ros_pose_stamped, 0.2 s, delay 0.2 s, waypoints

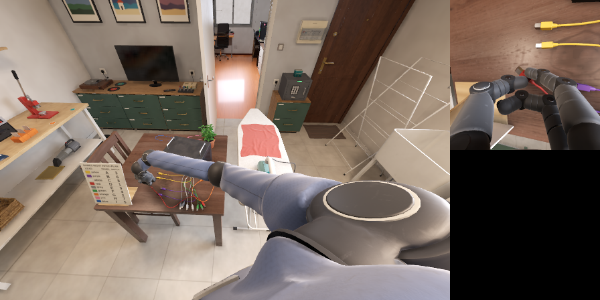R 968 62 805, 38 5 -92, -64 -71 -30, 0, tips 0 -6 164, 15 8 175, -15 -25 119. Base. Camera 129 -47 1732, 61 -39 -69, -54 -84 0
pose: {position: {x: 0.9680, y: 0.0623, z: 0.8046}, orientation: {x: -0.909, y: 0.369, z: -0.169, w: 0.095}}
gripper: {position: 0.0000}
thumb: {thumb_x: 0.0000, thumb_y: -0.0058, thumb_z: 0.1637}
index: {index_x: 0.0152, index_y: 0.0084, index_z: 0.1753}
middle: {middle_x: -0.0152, middle_y: -0.0251, middle_z: 0.1189}
base: {forward: 0.0000, left: 0.0000, turn_left: 0.000}

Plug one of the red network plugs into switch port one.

pose: {position: {x: 0.9825, y: 0.0523, z: 0.7981}, orientation: {x: -0.917, y: 0.291, z: -0.266, w: 0.062}}
thumb: {thumb_x: 0.0000, thumb_y: -0.0058, thumb_z: 0.1654}
index: {index_x: 0.0152, index_y: -0.0060, index_z: 0.1667}
middle: {middle_x: -0.0152, middle_y: -0.0252, middle_z: 0.1193}
